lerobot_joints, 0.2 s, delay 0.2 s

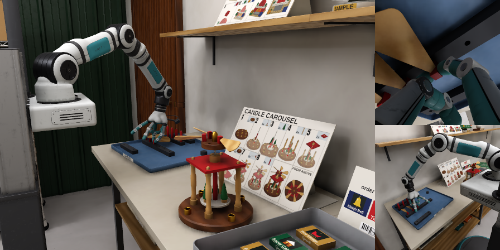R joints -36 65 72 8 57 -158, 519 371 49, -25 -3 -97, -96 -14 26, 158, tips 0 27 98, 11 -3 146, 69 94 130, -69 95 129, -13 -3 147. Torso joints 816. Base. Camera -14 -1262 506, 39 89 -22, 91 -41 -2
{"j1.pos": -35.9, "j2.pos": 64.6, "j3.pos": 71.6, "j4.pos": 8.4, "j5.pos": 57.1, "j6.pos": -157.6, "grip.pos": 100, "thumb_x.pos": 0.0, "thumb_y.pos": 27.1, "thumb_z.pos": 97.6, "index_x.pos": 11.4, "index_y.pos": -2.6, "index_z.pos": 146.1, "middle_x.pos": 68.7, "middle_y.pos": 94.5, "middle_z.pos": 129.6, "ring_x.pos": -69.1, "ring_y.pos": 95.0, "ring_z.pos": 129.3, "little_x.pos": -12.7, "little_y.pos": -3.3, "little_z.pos": 146.6, "t1.pos": 815.8, "forward.pos": 0.0, "left.pos": 0.0, "turn_left.pos": 0.0}

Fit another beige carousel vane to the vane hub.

{"j1.pos": -35.3, "j2.pos": 59.5, "j3.pos": 76.2, "j4.pos": 7.8, "j5.pos": 57.7, "j6.pos": -156.2, "grip.pos": 100, "thumb_x.pos": 0.0, "thumb_y.pos": 27.1, "thumb_z.pos": 96.6, "index_x.pos": 5.4, "index_y.pos": -2.6, "index_z.pos": 143.1, "middle_x.pos": 68.4, "middle_y.pos": 94.7, "middle_z.pos": 129.2, "ring_x.pos": -68.5, "ring_y.pos": 94.6, "ring_z.pos": 130.0, "little_x.pos": -6.5, "little_y.pos": -2.3, "little_z.pos": 143.6, "t1.pos": 815.9, "forward.pos": 0.0, "left.pos": 0.1, "turn_left.pos": 0.0}
